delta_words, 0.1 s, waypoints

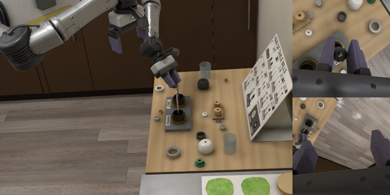R -122 664 1257, 0 100 0, -75 0 -66, 94. L -3 1073 1636, 47 71 -52, -74 0 -67, 24. Base. Camera 2127, -6 57 82, 99 11 0

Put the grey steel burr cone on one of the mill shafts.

R right 0 L right 7 down 3 near 7 cw 1 close 10 B500500500
